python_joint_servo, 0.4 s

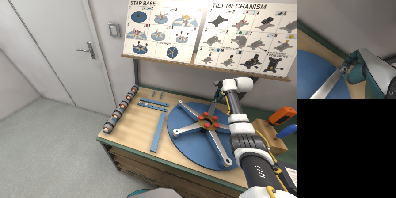R joints 46 46 65 28 -74 12, 562 -629 122, 0 0 -100, 86 -51 0, 15, tips 16 32 124, 23 62 125, 6 62 125, -10 43 57, -22 41 52. Torso joints 246. Base. Head -13 35. Camera 139 -25 608, 72 -18 -67, -22 -98 2
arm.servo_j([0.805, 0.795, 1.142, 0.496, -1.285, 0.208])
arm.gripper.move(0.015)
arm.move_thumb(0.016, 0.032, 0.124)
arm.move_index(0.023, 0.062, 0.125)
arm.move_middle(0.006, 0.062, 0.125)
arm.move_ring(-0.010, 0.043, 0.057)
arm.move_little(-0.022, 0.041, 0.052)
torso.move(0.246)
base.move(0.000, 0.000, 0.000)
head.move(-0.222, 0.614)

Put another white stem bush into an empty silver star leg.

arm.servo_j([0.807, 0.786, 1.128, 0.489, -1.273, 0.204])
arm.gripper.move(0.000)
arm.move_thumb(0.016, 0.039, 0.122)
arm.move_index(0.023, 0.058, 0.124)
arm.move_middle(0.006, 0.059, 0.123)
arm.move_little(-0.022, 0.042, 0.052)
